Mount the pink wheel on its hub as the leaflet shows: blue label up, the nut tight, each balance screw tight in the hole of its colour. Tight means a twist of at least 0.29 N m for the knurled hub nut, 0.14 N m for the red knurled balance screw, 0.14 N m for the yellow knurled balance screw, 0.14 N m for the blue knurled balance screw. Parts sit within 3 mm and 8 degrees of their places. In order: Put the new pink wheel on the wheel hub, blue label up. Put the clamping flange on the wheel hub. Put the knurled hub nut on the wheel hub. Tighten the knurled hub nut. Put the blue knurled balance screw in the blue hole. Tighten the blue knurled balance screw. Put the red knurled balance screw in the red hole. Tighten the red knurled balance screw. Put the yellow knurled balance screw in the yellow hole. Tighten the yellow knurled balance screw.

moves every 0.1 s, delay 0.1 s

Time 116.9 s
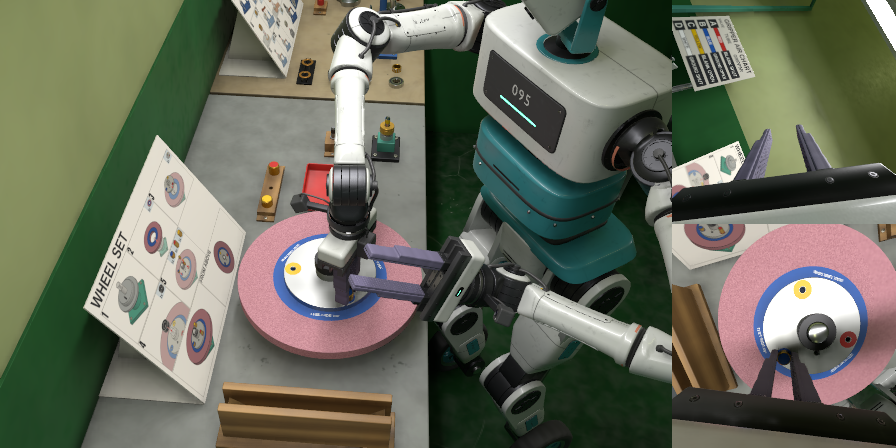C545 R506745449500600500555500584023e510657521 L509682412412457480538411525045e630700384

R500500500500541500510
R500500500500511500500
R500500500500479500500
R500500500500458500500
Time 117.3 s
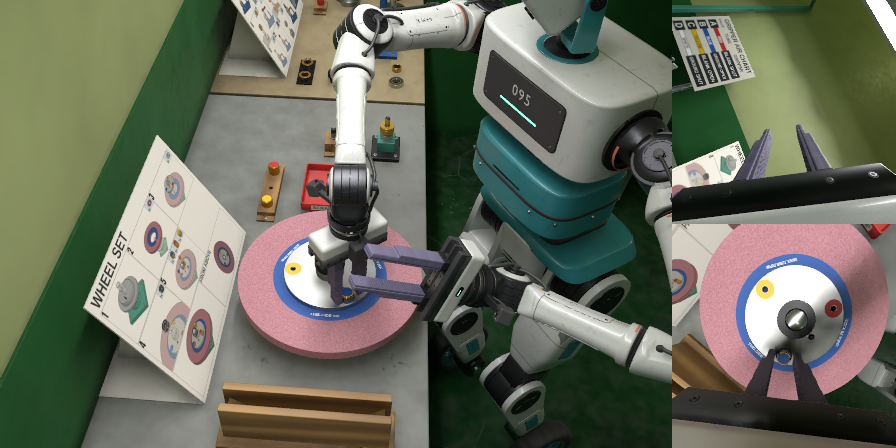C545 R506745449500600500584500554033e511655521 L509682412412457480538411525045e630700384

R500500500500449500500
R500500500500446500500
R500500500500445500500
R499500500500445500500
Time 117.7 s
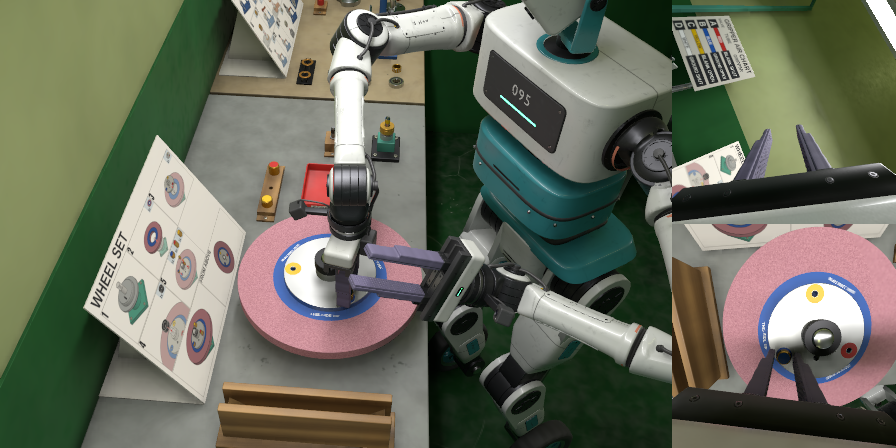C545 R506745449500600500518500598033e510658522 L509682412412457480538411525045e630700384

R500501500500445500500e498505502
R500500500500445500500
R500500500500445500500
R500500500500445500500
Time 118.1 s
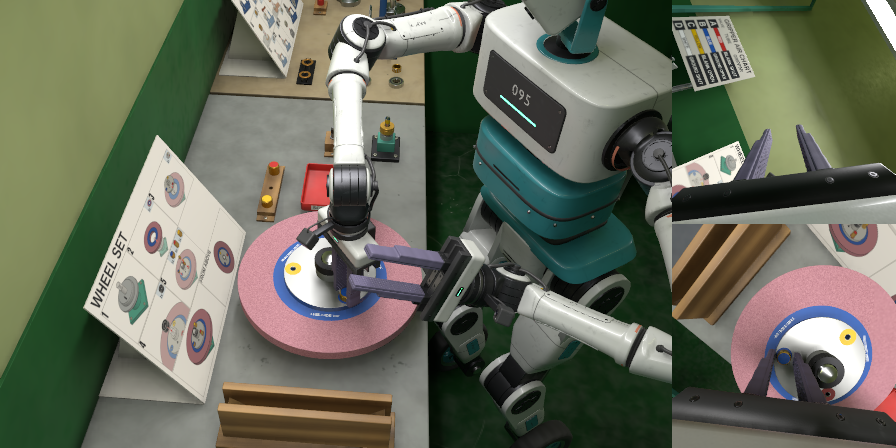C545 R506745449500600500440500580033e509661522 L509682412412457480538411525045e630700384

R500500500500445500500
R500500500500445500500
R500500500500445500500
R500500500500445500500
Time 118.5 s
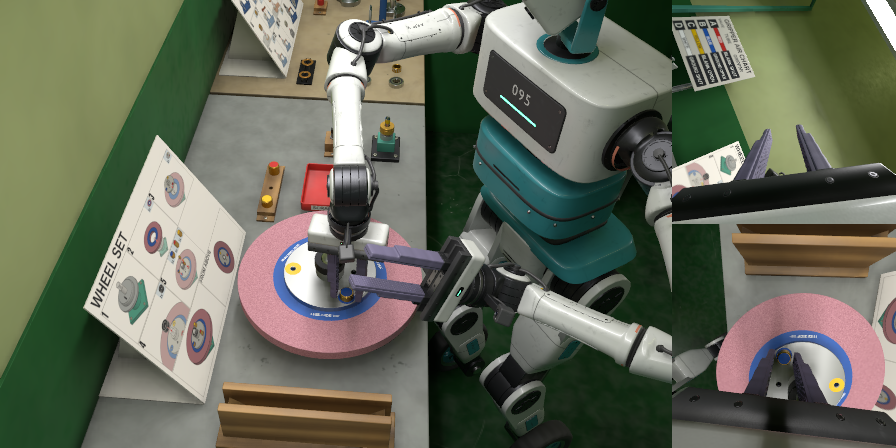C545 R506745449500600500402500520033e508663523 L509682412412457480538411525045e630700384

R500500500500445500500
R500500500500445500500e499502502
R500501500500445499500
R500500500500445499500
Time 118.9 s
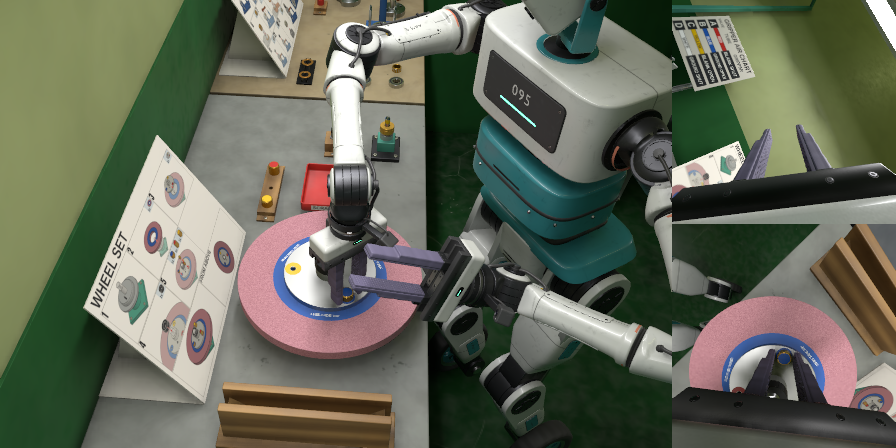C545 R506745449500600500426500433033e507665523 L509682412412457480538411525045e630700384

R500500500500445500500
R500500500500445501500
R500500500500445500500
R500500500500445500500
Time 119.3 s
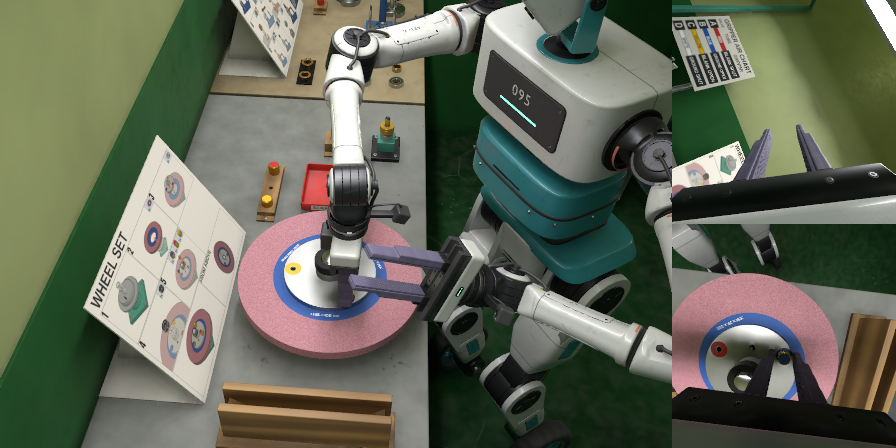C545 R506745449500600500489500401033e507667524 L509682412412457480538411525045e630700384

R500500500500445500500
R500500500500445500500
R500500500500447500467
R500500500500458500500
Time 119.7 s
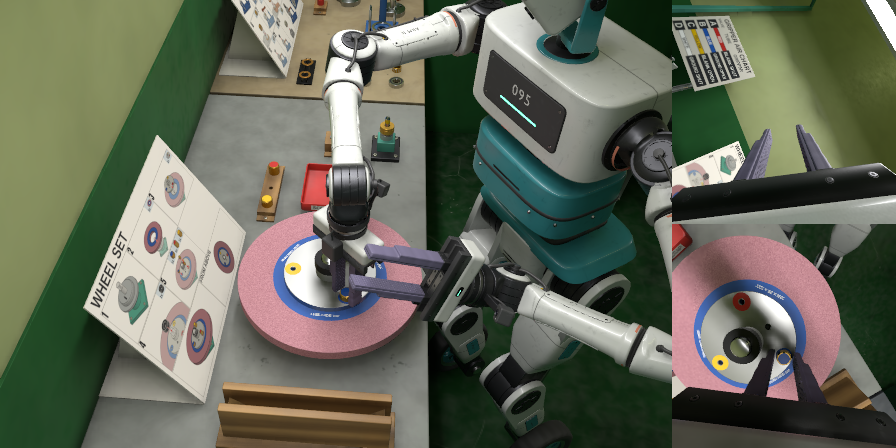C545 R506745449501600500566499425033e507669524 L509682412412457480538411525045e630700384

R500500500500471500500
R500500500500485500500
R500500500500495500500
hold
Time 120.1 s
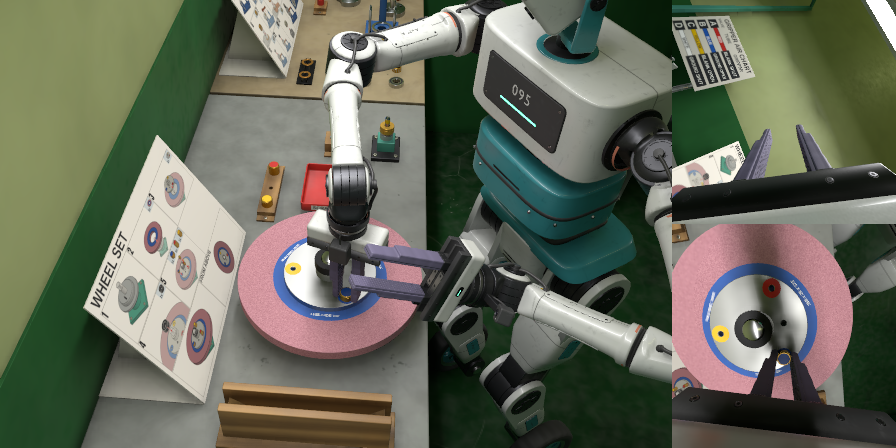C545 R506745449501600500593499463024e507670524 L509682412412457480538411525045e630700384

hold
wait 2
R500500500500518500500e501494498
R500500500500537500500
R500500500500549500500
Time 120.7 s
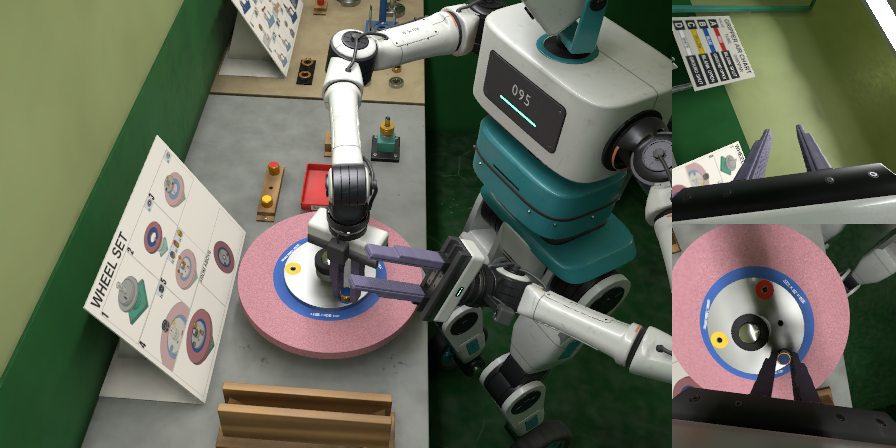C545 R506745449501600500585499447024e507669524 L509682412412457480538411525045e630700384

R500500500500555500500
R500500500500557500500
R500500500500557500500
R500500500500558500500
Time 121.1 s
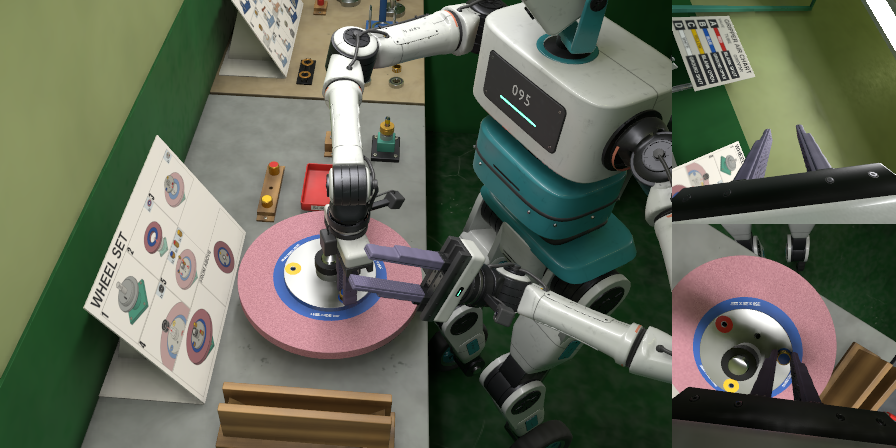C545 R506745449500600500519500402024e507667524 L509682412412457480538411525045e630700384

R500500500500558500500
R500500500500558500500
R500500500500558500500
R500500501500558500500
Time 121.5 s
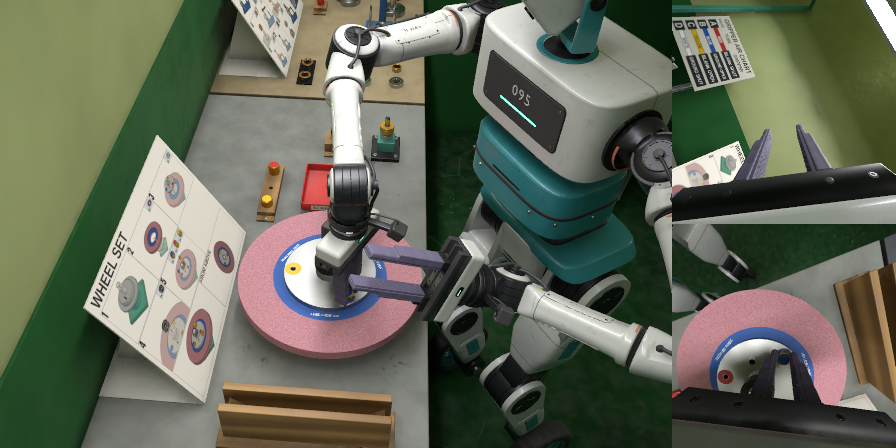C545 R506745449500600500446500416024e507666524 L509682412412457480538411525045e630700384

R500500501500558499500
R500500501500558499500e502492497
R500500501500557500500
R500500501500557500500
